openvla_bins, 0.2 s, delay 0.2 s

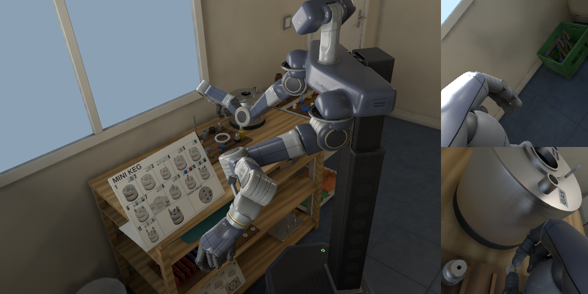R 30 -161 1943, 9 85 52, 87 -32 38, 3, tips 18 33 107, 18 58 109, 6 44 64, -10 41 58, -21 41 53. L -5 292 908, 9 85 52, 93 -26 27, 45, tips 15 -17 124, 24 -76 126, 7 -77 125, -10 -40 66, -21 -39 60. Base. Camera 979, -8 -85 -52

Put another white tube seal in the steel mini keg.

140 96 125 126 108 116 0 128 128 128 128 128 128 128 128 128 128 128 128 128 128 128 128 128 128 128 128 128 118 128 128 128 128 128 128 128 128 128 128 128 128 128 128 128 128 128 128
